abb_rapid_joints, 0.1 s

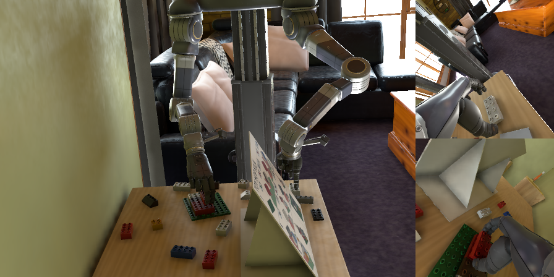R joints 20 14 -41 81 13 -55 -6, 509 -74 57, 0 0 -100, 91 42 0, 57, tips 16 9 124, 24 81 125, 7 81 125, -10 43 56, -22 42 51. L joints 39 60 -110 69 94 -89 -137, 350 194 46, -1 -1 -100, 99 16 -1, 76, tips 15 -1 124, 24 -92 125, 7 -92 125, -10 -40 66, -22 -39 60. Torso joints 649. Base. Camera 2009 310 777, -92 -22 -32, -21 97 -8
T_ROB_R: MoveAbsJ [20.0,14.2,-40.8,81.1,12.6,-55.0,-5.8], vmax, fine, tool0;
T_ROB_R: g_MoveTo 57.5;
T_ROB_R: Set_thumb [15.8,8.9,124.4];
T_ROB_R: Set_index [23.9,81.4,124.9];
T_ROB_R: Set_middle [6.6,81.4,124.7];
T_ROB_R: Set_ring [-10.5,43.2,55.7];
T_ROB_R: Set_little [-22.0,41.8,51.1];
T_ROB_L: MoveAbsJ [39.2,59.6,-109.9,68.7,93.7,-88.7,-136.9], vmax, fine, tool0;
T_ROB_L: g_MoveTo 76.2;
T_ROB_L: Set_thumb [15.1,-0.9,124.2];
T_ROB_L: Set_index [23.8,-92.0,125.1];
T_ROB_L: Set_middle [6.9,-92.2,125.2];
T_ROB_L: Set_ring [-10.0,-40.0,65.8];
T_ROB_L: Set_little [-21.7,-38.8,59.6];
Set_torso [649.2];
Set_base [0.0,0.0,0.0];

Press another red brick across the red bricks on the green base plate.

T_ROB_R: MoveAbsJ [19.9,14.0,-40.8,80.4,12.6,-54.2,-5.9], vmax, fine, tool0;
T_ROB_R: g_MoveTo 42.9;
T_ROB_R: Set_thumb [19.0,46.8,116.3];
T_ROB_R: Set_index [22.5,64.5,122.6];
T_ROB_R: Set_middle [5.4,65.4,121.1];
T_ROB_R: Set_ring [-10.2,42.7,55.8];
T_ROB_R: Set_little [-21.4,41.3,51.5];
T_ROB_L: MoveAbsJ [39.1,59.5,-109.9,68.7,93.7,-88.7,-136.9], vmax, fine, tool0;
T_ROB_L: Set_thumb [15.2,-0.7,124.2];
T_ROB_L: Set_index [23.8,-91.7,125.1];
T_ROB_L: Set_middle [6.8,-92.4,125.2];
T_ROB_L: Set_ring [-10.0,-40.1,65.4];
T_ROB_L: Set_little [-21.5,-38.8,59.0];
Set_base [-0.1,0.1,0.0];
